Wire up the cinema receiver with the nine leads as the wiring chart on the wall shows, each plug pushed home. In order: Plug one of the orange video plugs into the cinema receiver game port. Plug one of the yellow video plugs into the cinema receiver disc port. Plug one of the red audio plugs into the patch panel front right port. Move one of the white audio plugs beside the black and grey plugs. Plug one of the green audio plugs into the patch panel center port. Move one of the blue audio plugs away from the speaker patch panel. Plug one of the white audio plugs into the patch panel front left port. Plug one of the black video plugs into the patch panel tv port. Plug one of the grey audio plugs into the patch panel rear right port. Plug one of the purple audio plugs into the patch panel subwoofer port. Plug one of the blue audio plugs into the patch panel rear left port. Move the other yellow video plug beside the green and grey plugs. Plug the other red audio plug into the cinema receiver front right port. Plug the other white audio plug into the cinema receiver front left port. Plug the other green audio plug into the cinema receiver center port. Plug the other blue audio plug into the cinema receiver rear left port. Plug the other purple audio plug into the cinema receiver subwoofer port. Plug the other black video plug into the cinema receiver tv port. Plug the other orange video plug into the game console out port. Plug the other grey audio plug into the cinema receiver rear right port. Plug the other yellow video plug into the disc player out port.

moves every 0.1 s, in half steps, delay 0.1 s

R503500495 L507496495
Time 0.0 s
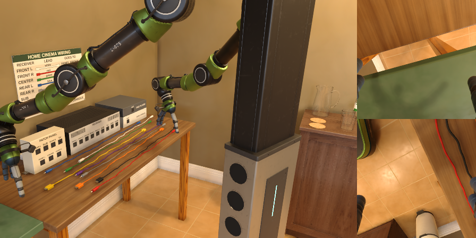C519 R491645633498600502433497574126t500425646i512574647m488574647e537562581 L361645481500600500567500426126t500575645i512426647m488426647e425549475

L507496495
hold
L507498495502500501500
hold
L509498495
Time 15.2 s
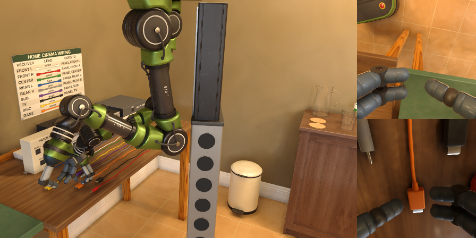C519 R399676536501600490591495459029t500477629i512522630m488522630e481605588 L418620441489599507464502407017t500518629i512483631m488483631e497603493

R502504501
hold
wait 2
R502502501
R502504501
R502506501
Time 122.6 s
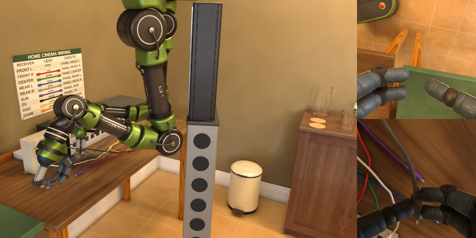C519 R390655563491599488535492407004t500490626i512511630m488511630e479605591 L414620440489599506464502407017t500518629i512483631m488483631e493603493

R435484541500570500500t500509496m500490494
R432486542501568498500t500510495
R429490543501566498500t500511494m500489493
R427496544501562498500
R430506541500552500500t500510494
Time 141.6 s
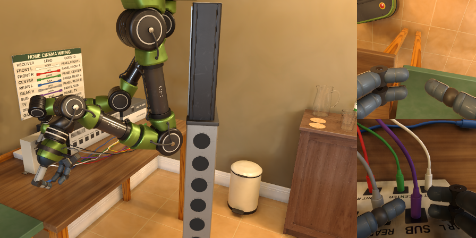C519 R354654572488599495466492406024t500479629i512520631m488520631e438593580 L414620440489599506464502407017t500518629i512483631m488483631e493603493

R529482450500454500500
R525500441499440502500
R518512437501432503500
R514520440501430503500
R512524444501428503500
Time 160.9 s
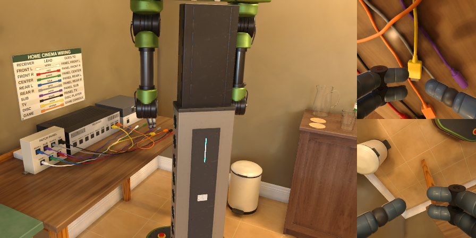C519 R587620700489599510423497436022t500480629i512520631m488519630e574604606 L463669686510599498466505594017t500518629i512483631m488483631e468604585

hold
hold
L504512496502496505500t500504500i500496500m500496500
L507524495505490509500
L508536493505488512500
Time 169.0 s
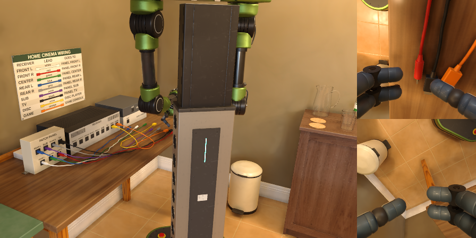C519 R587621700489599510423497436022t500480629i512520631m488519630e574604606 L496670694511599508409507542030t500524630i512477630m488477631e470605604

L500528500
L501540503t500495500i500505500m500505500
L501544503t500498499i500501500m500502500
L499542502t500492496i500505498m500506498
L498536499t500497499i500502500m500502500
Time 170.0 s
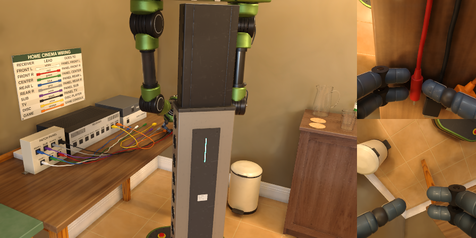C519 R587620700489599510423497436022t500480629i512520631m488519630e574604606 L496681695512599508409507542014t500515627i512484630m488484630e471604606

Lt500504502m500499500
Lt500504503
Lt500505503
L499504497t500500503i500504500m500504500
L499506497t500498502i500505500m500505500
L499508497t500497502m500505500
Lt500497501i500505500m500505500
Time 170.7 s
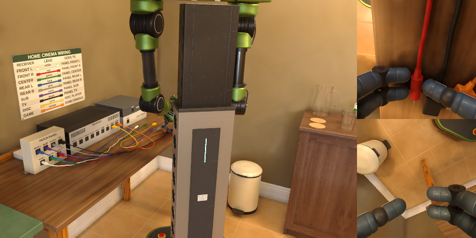C519 R587621700489599510423497436022t500480629i512520631m488519630e574604606 L496680695511599509409507542012t500515628i512486630m488486631e471604606

Lt500501501i500501500m500501500
Lt500494497i500506497m500506497
Lt500487492i500511494m500512493
L500502496t500482487i500515491m500515490
L499494497t500483488m500515491
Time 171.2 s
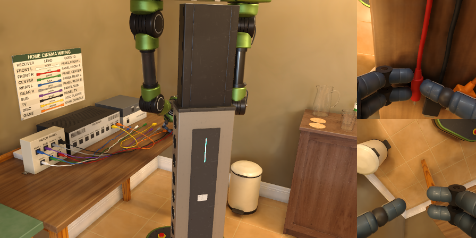C519 R587621700489599510423497436022t500480629i512520631m488519630e574604606 L496681695511599509409507542006t500512627i512489630m488489630e471604607

L499486497t500484489
L499478497t500487492i500513493m500513493
L499474497t500490494i500511494m500510494
L501474498t500491495
L499482497i500511494m500510494
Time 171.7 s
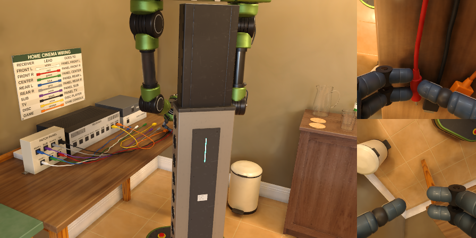C519 R587620700489599510423497436022t500480629i512520631m488519630e574604606 L496678695512599508409507542004t500510626i512488630m488489630e471604606

hold
hold
hold
L497484496
L490470493
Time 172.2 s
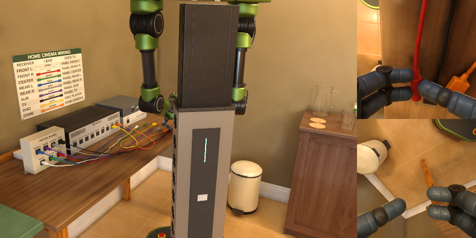C519 R587621700489599510423497436022t500480629i512520631m488519630e574604606 L496676695512599508409507542004t500510626i512488630m488489630e471604605

L472458484500494500500
L449454472500486500500
L418458457501476498500
L392466444499466497500
L375476433499458497500t500489493i500512493m500511494
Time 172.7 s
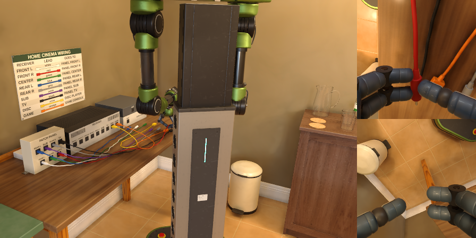C519 R587621700488599510423497436022t500480629i512520631m488519630e574604606 L488669691511599509406508534004t500510626i512488630m488489630e468605600

L367484430498452499500t500487492i500514492m500512493
L363490425498448499500t500485490i500515491m500514492
L363494425500446500500
L362496423500442500500i500516491m500515491
L364496419499440502500
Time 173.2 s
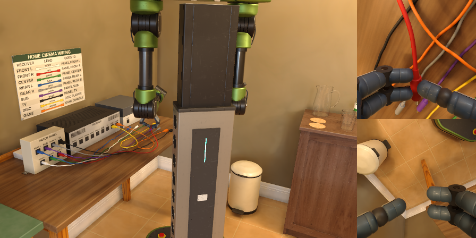C519 R587621700489599510423497436022t500480629i512520631m488519630e574604606 L461666677510599512401510502003t500509626i512488630m488489630e466604585

L365494417497438501500
L368494415497438501500
L370496411497438501500
L371496409499438502500
L375496405498438504500
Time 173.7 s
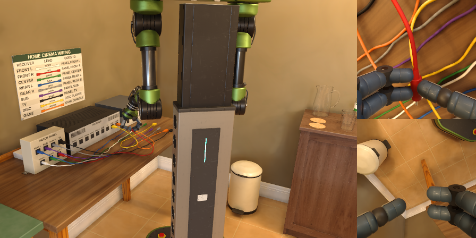C519 R587620700489599510423497436022t500480629i512520631m488519630e574604606 L435665661505599515408511461003t500509626i512489631m488490630e472603577

L378496399498440504500
L382496395498442504500
L385496390499446502500
L390496385499448502500
L393496382499452502500
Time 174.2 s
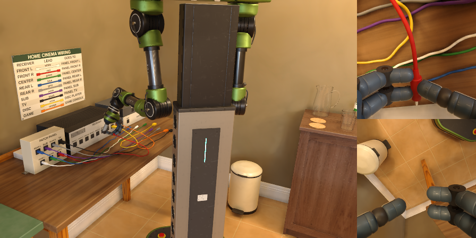C519 R587620700489599510423497436022t500480629i512520631m488519630e574604606 L411664641499599515430510429003t500509626i512489631m488490630e481602580

L397500389496460503500
L399504401496470503500
L407514427496480503500
L415522451
L434526476
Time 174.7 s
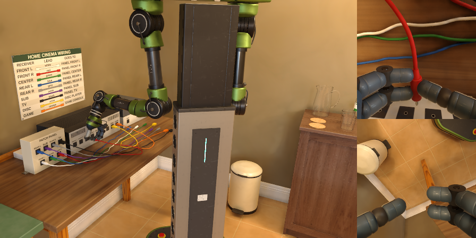C519 R587620699489599510423497436022t500480629i512520631m488519630e574604606 L392665622495599514449510415003t500509626i512489631m488490630e481604589

L450522493
L471514499
Lt500489493i500513491m500512492
L496502500t500491495i500512493m500510494
hold
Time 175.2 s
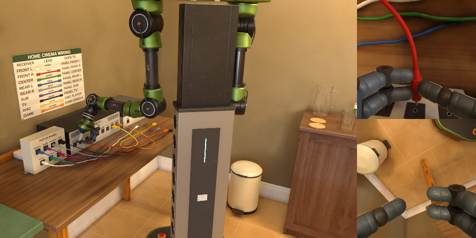C519 R586620700489599510423497436022t500480629i512520631m488519630e574604606 L384669620495599513450509414003t500510626i512489631m488490630e474605594

hold
hold
L497500501500502500500
L494500504501504498500
L490502506501506498500
L488502505499506497500
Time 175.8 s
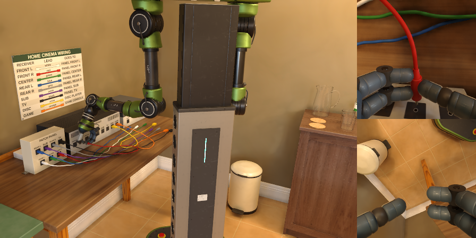C519 R586620700489599510423497436022t500480629i512520631m488519630e574604606 L383669621495599513449509415004t500510626i512489631m488490630e474605594

L488500505
L488500505
L488500505
L488500505
L488498505
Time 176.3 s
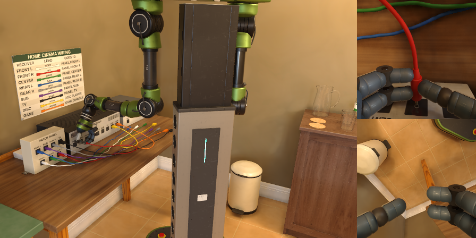C519 R586620700489599510423497436022t500480629i512520631m488519630e574604606 L381670622497599513447509416004t500510626i512489631m488490630e471605595

L487498505t500488493i500513491m500511493
L486498506t500489494i500513492
L484498505t500488492i500514490m500512492
L483500507t500486491i500516490m500514492
L483500507t500485490i500516489m500514491
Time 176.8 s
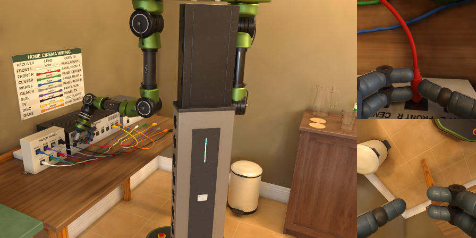C519 R587620699489599510423497436022t500480629i512520631m488519630e574604606 L379669623497599513447509416003t500510626i512489631m488490630e469605596

L480498508
L479498510
L476498513
L477500511
L483500507i500515491
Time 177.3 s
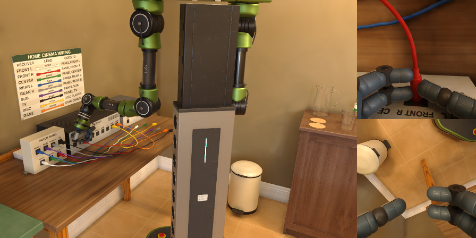C519 R587620699488599510423497436022t500480629i512520631m488519630e574604606 L378669624497599513447509416003t500509626i512488631m488490630e467605597

L488500505
L492500503
L497500501
L500500500
hold
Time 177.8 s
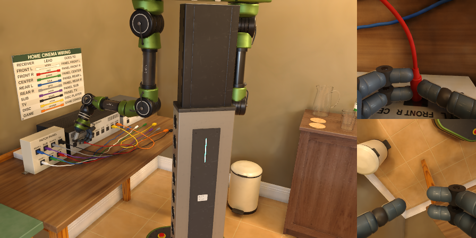C519 R587620699489599510423497436022t500480629i512520631m488519630e574604606 L378669624496599513447509416003t500509626i512488631m488490630e467605597

hold
hold
L500500500
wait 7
L501500498t500487491i500514492m500513492
Lt500494497i500507497m500506497
Lt500501500i500500501m500500501
Lt500502500i500499500m500498500
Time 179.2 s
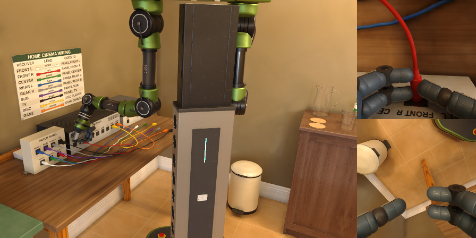C519 R587620699489599510423497436022t500480629i512520631m488519630e574604606 L378669624496599513447509416003t500509626i512488631m488489630e468605596

Lt500503499i500497499m500497499
Lt500503500i500496499m500496499
Lt500506501i500494499m500493500
Lt500508503m500495501
Lt500505503i500498500m500497500
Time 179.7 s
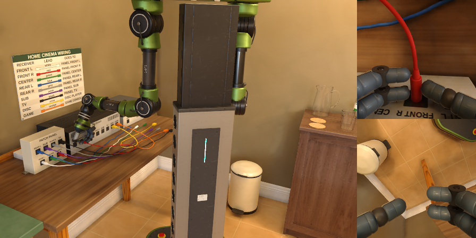C519 R586620700489599510423497436022t500480629i512520631m488519630e574604606 L378669624496599513447509416013t500515626i512484631m488485630e468605596

L504488497m500499500
L506474496
L515450492500504500500
L523430489500508500500
L543422508502518501500
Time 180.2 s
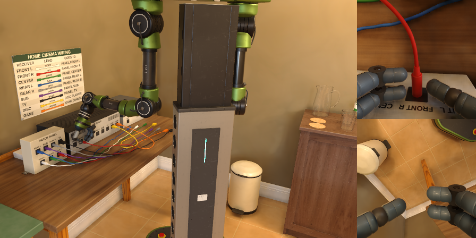C519 R586620700489599510423497436022t500480629i512520631m488519630e574604606 L378666623496599513446509416021t500520629i512482631m488482631e469605596

L566428537502528501500
L586448574500538500500
L595472601500544500500
L601492617500550500500
L602504624502554501500
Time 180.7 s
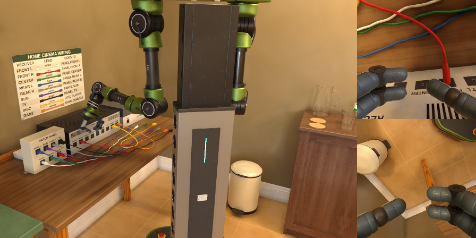C519 R587620699489599510423497436022t500480629i512520631m488519630e574604606 L391654632498599513432508428021t500520629i512482631m488482631e476604591

L602508628503558499500
L602508628503560499500
L603508629503562499500
L602508631503562499500
L599512634503562499500
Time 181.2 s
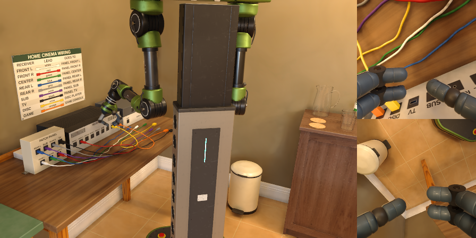C519 R587620700489599510423497436022t500480629i512520631m488519630e574604606 L410655657502599513409508459021t500520629i512482631m488482631e474604587

L591518637503562499500
L582528641503560499500
L571536645503558499500
L560542644503554499500
L551546641503550499500
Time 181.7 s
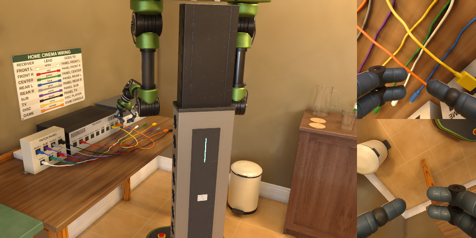C519 R587620700489599510423497436022t500480629i512520631m488519630e574604606 L428659684507599511400507498021t500520629i512482631m488482631e467605596

L541544630503542499500
L533540614503534499500
L524534590503526499500
L517526569503518499500
L511516546
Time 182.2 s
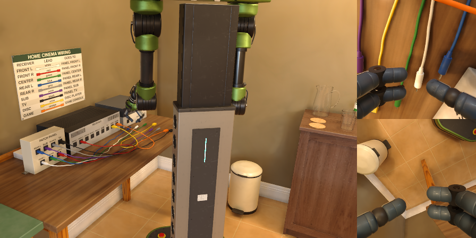C519 R587621700489599510423497436022t500480629i512520631m488519630e574604606 L436668709510599509404508526021t500520629i512482631m488482631e464603615

L505508525502506501500
hold
hold
hold
Lt500501501
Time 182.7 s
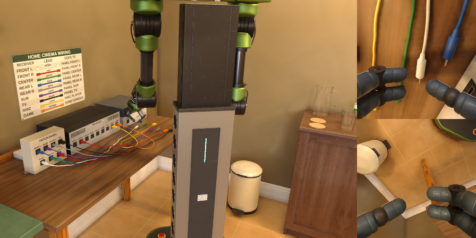C519 R587620699489599510423497436022t500480629i512520631m488519630e574604606 L437670714510599509405507531020t500519629i512482631m488482631e463602619

Lt500499501i500501500m500501500
L497508501t500498499i500502499m500502499
L496522500t500495497i500504498m500504498
L494536499t500499500i500501500m500501500
L494544499500502500500t500501501
L494544499t500503502
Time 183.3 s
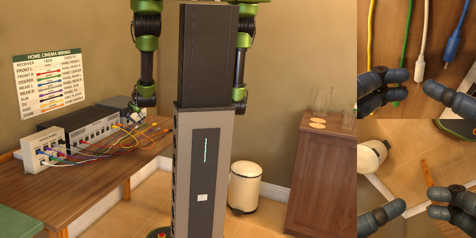C519 R587620700489599510423497436022t500480629i512520631m488519630e574604606 L437673715510599509405507531014t500516628i512484630m488484630e463602620

L494540499
L494534499t500503501
L494526499
L494520499
L496512500t500503500
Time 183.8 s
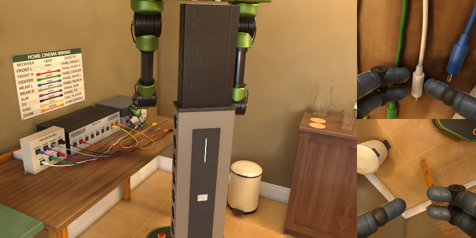C519 R587621699488599510423497436022t500480629i512520631m488519630e574604606 L437680715508599510405505532017t500517630i512484630m488484630e463602621

hold
hold
hold
hold
Lt500502501
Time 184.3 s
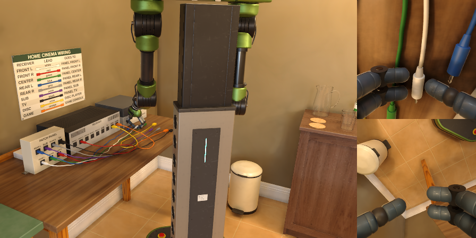C519 R587621699488599510423497436022t500480629i512520631m488519630e574604606 L437680715508599511405504532017t500518629i512484630m488484630e463602621

L494506499t500496500i500504500m500505500
hold
L494508499t500495500i500505500
Lt500496500i500505500m500505500
Lt500501501i500500501m500500501
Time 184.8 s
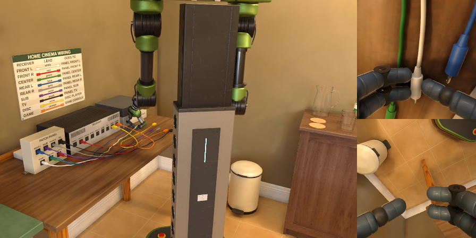C519 R587621700489599510423497436022t500480629i512520631m488519630e574604606 L436680715508599510405505532009t500513629i512487630m488488630e463601622

Lt500493496i500506497m500506497
L499500497t500486490i500512493m500512493
L499494497t500481486i500516491m500516490
L499484497499500497500
L499476497t500484489
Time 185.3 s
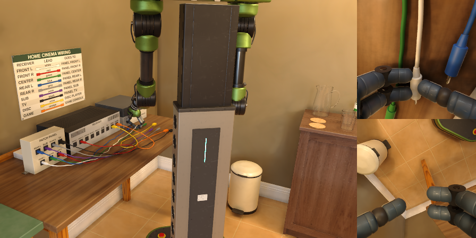C519 R587621700489599510423497436022t500480629i512520631m488519630e574604606 L436680715510599509405507532004t500509626i512487630m488489630e462601622

L499472497
L499474497t500486490
L499482497
hold
hold
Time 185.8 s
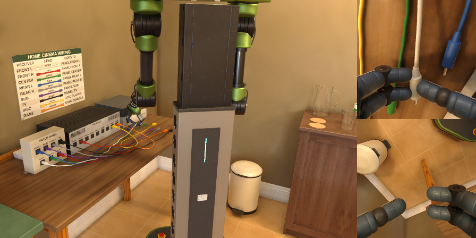C519 R587620699489599510423497436022t500480629i512520631m488519630e574604606 L436676715511599510405507532004t500509626i512487631m488489630e462602621

hold
hold
L512492493
L525486486
L543476472
L553466457500496500500
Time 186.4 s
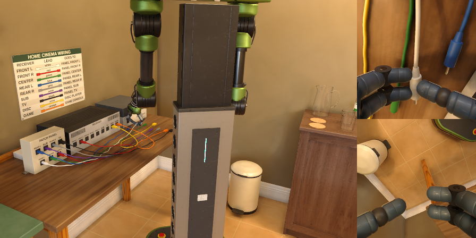C519 R587620700489599510423497436022t500480629i512520631m488519630e574604606 L437675714511599509405507532004t500509626i512487631m488489630e463602620

L548460426501486498500
L532456395501476498500
L508458370501466498500
L488460358501460498500
L473464353500452496500
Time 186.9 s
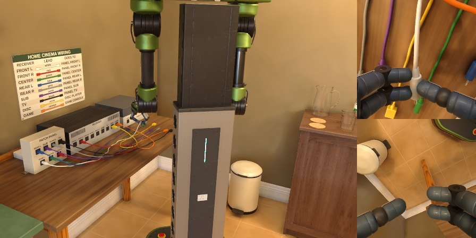C519 R587621700489599510423497436022t500480629i512520631m488519630e574604606 L445668700510599511403507522004t500509626i512487631m488489630e466605604

L462466352500448496500
L451470355500444496500
L441476357499442497500
L429482364499442497500
L415488373499440497500
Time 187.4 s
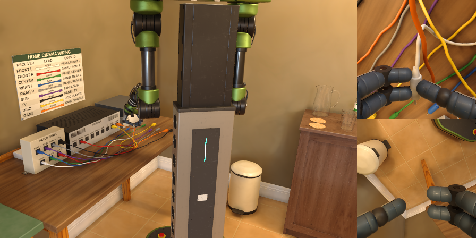C519 R587620700489599510423497436022t500480629i512520631m488519630e574604606 L437661671508599515401510487004t500509626i512487631m488489630e471604581

L400496386499440497500
L386504397498440499500
L378510404498440499500
L376514407498442499500
L381514403498444499500
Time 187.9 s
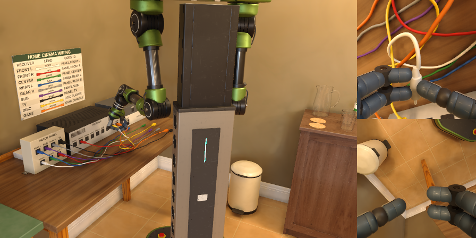C519 R587620699489599510423497436022t500480629i512520631m488519630e574604606 L418661649504598518415512449004t500509626i512487631m488489630e481602578

L388512393498448499500
L398508382497450501500
L407506373497454501500
L415508375497462501500
L418510386497472501500
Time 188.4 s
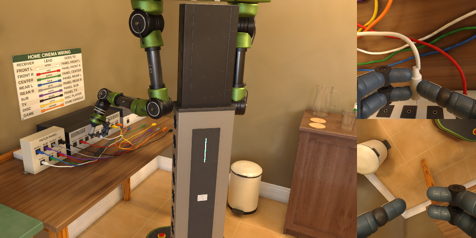C519 R587620700489599510423497436022t500480629i512520631m488519630e574604606 L396663628499598518438513422004t500509626i512487631m488489630e482603588

L425518409497482501500
L426524437
L439526465
L453524486
L472516497
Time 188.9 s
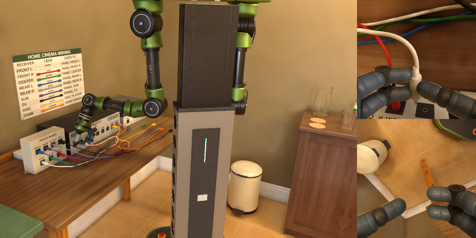C519 R587620699489599510423497436022t500480629i512520631m488519630e574604606 L382666611497598517449513415004t500509626i512487631m488489630e476605595

hold
L496502500
hold
hold
hold
L496500498
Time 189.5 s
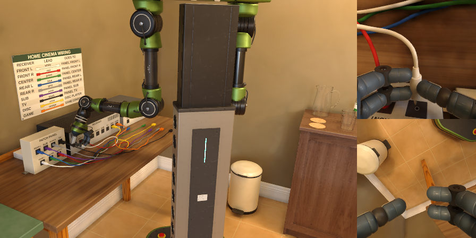C519 R587620700489599510423497436022t500480629i512520631m488519630e574604606 L378669611496599516449512415004t500509626i512487631m488489630e472605595

L493502501503500499500
L490502502
L490502502
L488502501503500499500
L487500503
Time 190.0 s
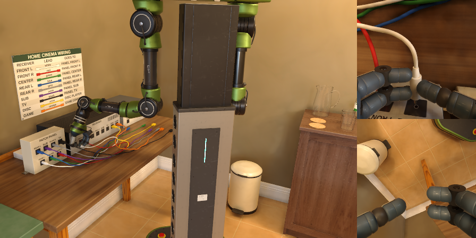C519 R586620700489599510423497436022t500480629i512520631m488519630e574604606 L377669612497598517449513415004t500509626i512487631m488489630e471605596

L487500503
L488498505
L488500505
L488498505
L487498505
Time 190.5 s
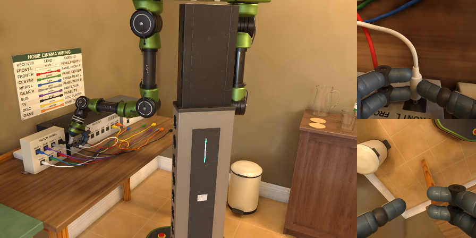C519 R587620699489599510423497436022t500480629i512520631m488519630e574604606 L374669613497598518449514415004t500509626i512487631m488489630e468605596

L484498505
L483500507
L483498507
L480498508
L479498510
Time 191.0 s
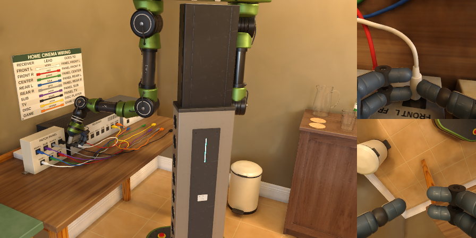C519 R587620699488599510423497436022t500480629i512520631m488519630e574604606 L373669613497598518449514415004t500509626i512487631m488489630e466605597

L477498511
L477500511
L483498507
L488498505
L492498503
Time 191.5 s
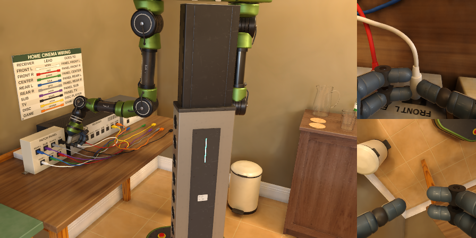C519 R587620699488599510423497436022t500480629i512520631m488519630e574604606 L372669614497598518449514415004t500509626i512487631m488489630e465605597

L497498501
L500498500
hold
hold
hold
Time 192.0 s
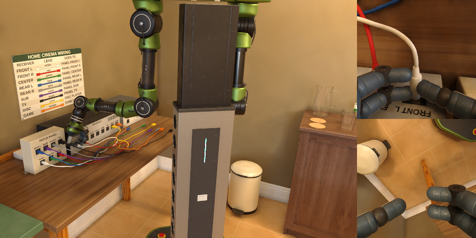C519 R587620699489599510423497436022t500480629i512520631m488519630e574604606 L372669614497598518449514415004t500509626i512487631m488489630e466605597

L501500498
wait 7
Lt500487491i500515491m500514491
Lt500494497i500507497m500507497
Lt500501500i500500501m500500501
Lt500502500i500499500m500498500
Lt500503499i500497499m500497499
Lt500503500i500496499m500496499
Lt500507501i500494499m500493499
Lt500508503i500496500m500495500
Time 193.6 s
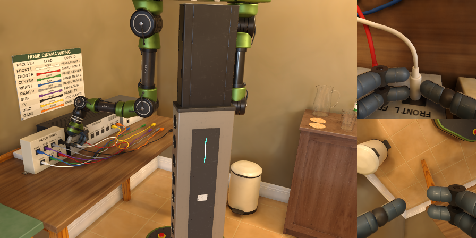C519 R586620700489599510423497436022t500480629i512520631m488519630e574604606 L372669614497598518449514415012t500513626i512483631m488485630e466605597

Lt500506503i500498500
hold
hold
L506488496t500501501
L512476495
L530462499500502500500
